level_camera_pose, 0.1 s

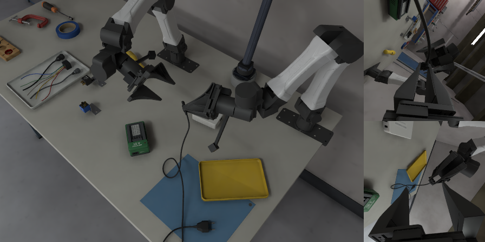R -75 713 673, 74 48 -48, 61 -78 15, 75. L -6 724 601, -90 8 43, -26 -89 -36, 17. Camera 1713, -2 79 61, 100 3 0
R481678418574548452561422515075 L499681400410508543474411464017

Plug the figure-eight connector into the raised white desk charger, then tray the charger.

R483681422572552455567431527075 L503682401412521541460419456007
